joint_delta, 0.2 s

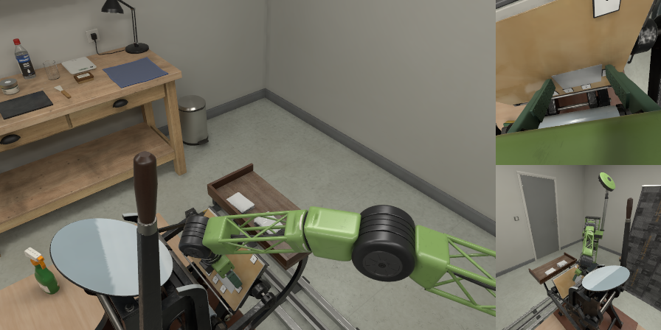R joints -7 74 39 -17 79 -51, 1128 67 990, -16 -31 -94, -89 45 0, 92. Torso joints 825. Base. Camera 751 706 2006, 34 -70 -62, -90 -43 0

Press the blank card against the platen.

R498502487501511499507 B500500500
